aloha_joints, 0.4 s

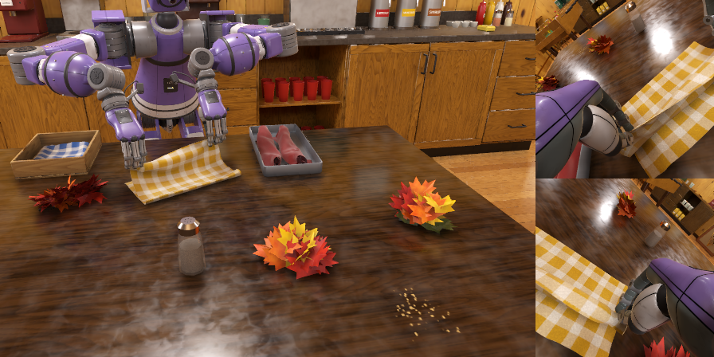R joints 118 50 -86 99 64 -60 39, 613 -177 827, -3 -1 -100, 96 26 -3, 0, tips 15 47 121, 22 54 124, 4 56 124, -13 53 122. L joints 129 29 -100 111 55 -82 93, 542 34 833, -3 0 -100, -100 -9 3, 0, tips 16 -45 122, 22 -58 126, 4 -55 124, -12 -52 122. Torso joints 291. Base. Camera 1648 -202 1258, -84 31 -44, 35 94 0
[2.253, 0.503, -1.741, 1.945, 0.958, -1.425, 1.621, 0.00, 0.016, -0.045, 0.122, 0.022, -0.058, 0.126, 0.004, -0.055, 0.124, -0.012, -0.052, 0.122, 2.054, 0.875, -1.502, 1.724, 1.116, -1.056, 0.685, 0.00, 0.015, 0.047, 0.121, 0.022, 0.054, 0.124, 0.004, 0.056, 0.124, -0.013, 0.053, 0.122, 0.291, 0.000, 0.000, 0.000]

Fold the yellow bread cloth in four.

[2.260, 0.505, -1.731, 1.925, 0.969, -1.419, 1.597, 0.00, 0.018, -0.058, 0.116, 0.020, -0.045, 0.121, 0.004, -0.051, 0.122, -0.012, -0.052, 0.122, 2.064, 0.861, -1.495, 1.704, 1.121, -1.062, 0.674, 0.00, 0.018, 0.058, 0.117, 0.021, 0.046, 0.121, 0.005, 0.051, 0.122, -0.013, 0.053, 0.122, 0.291, 0.000, 0.000, 0.000]
